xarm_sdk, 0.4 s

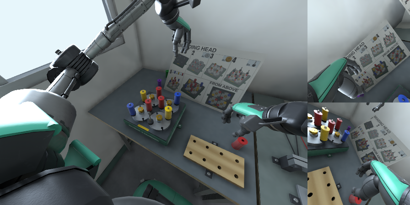R 437 -72 120, 0 0 -100, 84 54 0, 38, tips 15 20 124, 24 73 125, 7 73 125, -10 40 66, -22 39 60. L 610 201 286, -1 0 -100, -96 27 1, 38, tips 15 -20 124, 23 -73 125, 6 -73 125, -10 -41 66, -21 -39 60. Base. Head 31 38. Camera 142 44 467, 57 41 -72, 51 -86 -8
right.set_servo_cartesian([436.6, -72.0, 119.8, 180.0, -0.3, 122.6])
right.set_gripper_position(340)
right.move_thumb(15.0, 20.1, 124.1)
right.move_index(23.6, 73.4, 125.2)
right.move_middle(6.7, 73.5, 125.3)
right.move_ring(-9.8, 40.1, 66.3)
right.move_little(-21.5, 38.7, 59.5)
left.set_servo_cartesian([610.2, 200.6, 285.9, 179.7, -0.3, -105.5])
left.set_gripper_position(336)
left.move_thumb(14.8, -20.3, 124.0)
left.move_index(23.4, -73.4, 125.2)
left.move_middle(6.3, -73.2, 125.4)
left.move_ring(-9.7, -40.5, 65.6)
left.move_little(-21.0, -38.7, 59.6)
base.move(0.0, 0.0, 0.0)
head.move(31.0, 38.1)

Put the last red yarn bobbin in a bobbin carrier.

right.set_servo_cartesian([444.8, -134.8, 89.6, 180.0, -0.3, 123.9])
right.set_gripper_position(343)
right.move_thumb(14.9, 19.4, 124.1)
right.move_index(23.5, 73.6, 125.1)
right.move_ring(-9.9, 40.4, 65.5)
right.move_little(-21.3, 38.7, 59.6)
left.set_servo_cartesian([610.1, 200.8, 285.9, 179.7, -0.2, -105.5])
left.set_gripper_position(333)
left.move_thumb(14.9, -20.2, 124.0)
left.move_index(23.3, -73.5, 125.2)
left.move_middle(6.2, -72.9, 125.4)
left.move_ring(-9.8, -40.6, 65.1)
left.move_little(-21.2, -39.1, 59.2)
